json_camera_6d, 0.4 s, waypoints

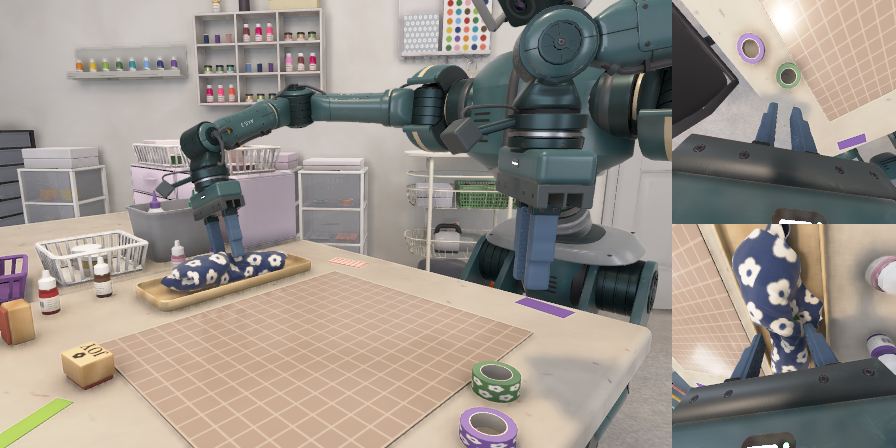R -194 52 815, 24 97 -4, -66 19 73, 54. L 193 47 445, 0 98 21, 4 -21 98, 18. Base. Camera 271, -1 -98 -21
{"right": {"position": [-0.194, 0.052, 0.815], "rotation": [-0.712, 0.151, -0.685, -0.659, 0.191, 0.727], "gripper": 0.054}, "left": {"position": [0.193, 0.047, 0.445], "rotation": [-0.999, -0.011, 0.037, 0.038, -0.207, 0.978], "gripper": 0.018}, "base": [0.000, 0.000, 0.000]}

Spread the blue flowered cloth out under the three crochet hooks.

{"right": {"position": [-0.174, -0.006, 0.825], "rotation": [-0.712, 0.154, -0.685, -0.692, 0.007, 0.722], "gripper": 0.054}, "left": {"position": [0.193, 0.047, 0.445], "rotation": [-0.999, -0.011, 0.037, 0.038, -0.207, 0.978], "gripper": 0.018}, "base": [0.000, 0.000, 0.000]}
